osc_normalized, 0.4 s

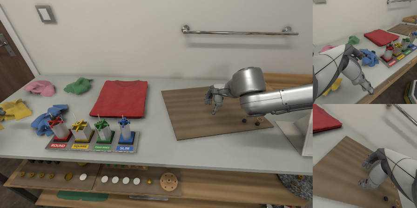R 549 -385 108, 5 5 -100, 97 -23 4, 48, tips 13 19 134, 26 82 135, 7 83 135, -11 44 71. L 639 490 147, -26 -43 -87, -85 53 0, 104, tips 9 10 133, 25 -112 135, 7 -113 135, -11 -113 131. Base. Head -15 40. Camera 137 -21 536, 74 -20 -64, -26 -97 0

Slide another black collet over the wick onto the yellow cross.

[-0.167, -0.592, -0.107, 0.000, 0.000, 0.000, 0.08, 0.000, 0.000, 0.000, 0.000, 0.000, 0.000, 0.000, 0.000, 0.000, 0.000, 0.000, 0.000, 0.000, -0.002, 0.001, 0.000, 0.000, 0.000, -1.00, 0.000, 0.000, 0.000, 0.000, 0.000, 0.000, 0.000, 0.000, 0.000, 0.000, 0.000, 0.000, 0.000, 0.000, 0.000, 0.000, 0.000]
